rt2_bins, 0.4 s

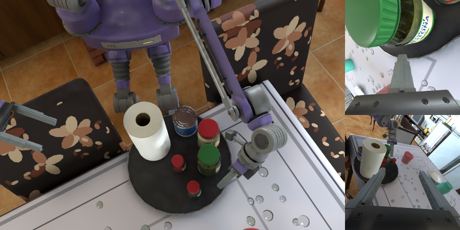R 508 -157 344, 32 88 -35, 90 -17 40, 80. L 609 279 64, 26 -51 -82, -58 59 -56, 0. Camera 849 217 1133, -41 -6 -91, 7 99 -10

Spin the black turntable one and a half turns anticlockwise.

0 128 128 128 128 128 128 0 127 124 121 128 128 128 255
